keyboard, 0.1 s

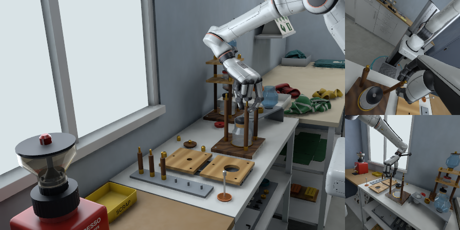R 276 382 1236, -2 100 0, 74 1 -67, 22, tips 21 45 176, 34 88 178, 9 89 178, -14 57 86, -31 57 78. Base. Camera 593, -1 31 95, 100 5 0

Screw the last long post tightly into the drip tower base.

> q11 x1 ring 0 0 1
